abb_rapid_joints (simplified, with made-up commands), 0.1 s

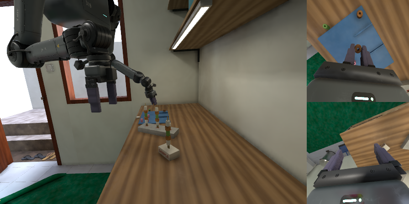R joints -33 -5 9 131 5 -98 -14, 239 -290 298, 0 0 -100, 0 100 0, 94. L joints -33 26 5 93 -6 -49 -108, 244 485 121, 22 31 -93, 82 -57 0, 21. Torso joints 734. Base. Camera 488 -696 394, -20 96 -21, 98 20 -6
T_ROB_R: MoveAbsJ [-32.7,-4.8,8.5,131.2,4.7,-98.2,-14.4], v10, fine, tool0;
T_ROB_R: g_MoveTo 94.0;
T_ROB_L: MoveAbsJ [-33.4,25.6,4.8,92.7,-5.6,-49.0,-108.0], v10, fine, tool0;
T_ROB_L: g_MoveTo 21.3;
Set_torso [734.4];
Set_base [0.0,0.0,0.0];

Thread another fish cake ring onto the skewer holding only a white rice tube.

T_ROB_L: MoveAbsJ [-34.1,25.1,1.7,101.1,-1.8,-56.7,-108.6], v400, fine, tool0;
T_ROB_L: g_MoveTo 19.8;
